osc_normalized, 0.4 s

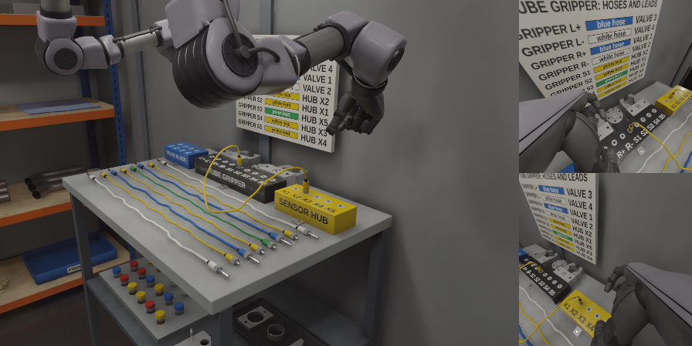R 404 -250 1103, -22 43 -88, 96 25 -12, 30, tips 16 15 109, 24 78 111, 5 43 74, -11 40 66, -27 38 59. L 409 234 1103, -24 -42 -88, -95 27 13, 31, tips 15 -15 109, 24 -78 110, 5 -43 74, -11 -40 66, -27 -37 59. Base. Camera -291 -797 1309, 62 71 -32, 75 -66 1

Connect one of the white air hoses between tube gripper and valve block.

[-0.139, -0.067, -0.033, -0.343, -0.151, -0.204, 0.36, 0.000, 0.000, 0.000, 0.000, 0.000, 0.000, 0.000, 0.000, 0.000, 0.000, 0.000, 0.000, 0.000, 0.000, 0.000, -0.144, 0.099, -0.035, 0.339, -0.156, 0.195, 0.34, 0.000, 0.000, 0.000, 0.000, 0.000, 0.000, 0.000, 0.000, 0.000, 0.000, 0.000, 0.000, 0.000, 0.000, 0.000, 0.000, 0.000, 0.000]
